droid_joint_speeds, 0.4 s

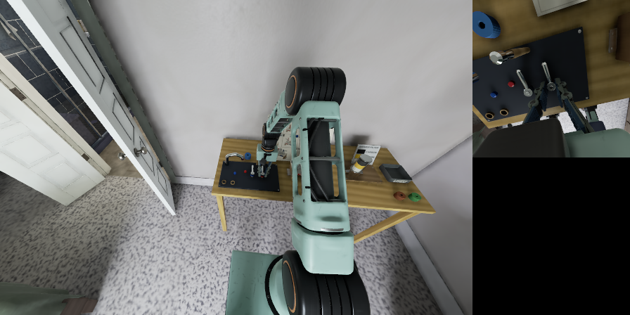R joints -4 49 2 97 -1 37 6, 526 50 35, -7 0 -100, 0 -100 0, 20. Torso joints 299. Base. Camera -2 143 739, 66 7 -75, 10 -99 0

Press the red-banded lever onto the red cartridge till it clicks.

[0.00, -0.02, 0.00, 0.01, 0.00, 0.01, 0.00, 0.93, 0.000, 0.000, 0.000, 0.000]
